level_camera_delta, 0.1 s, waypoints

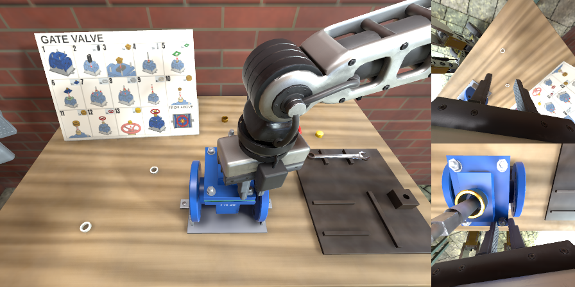R 61 318 175, 0 100 0, 97 0 24, 20. L -284 202 183, 0 100 0, -50 0 87, 43. Base. Head 0 49. Camera 476, 0 75 66, 100 0 0

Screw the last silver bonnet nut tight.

R502500502500419500500 L500501500 B500500500 E498500
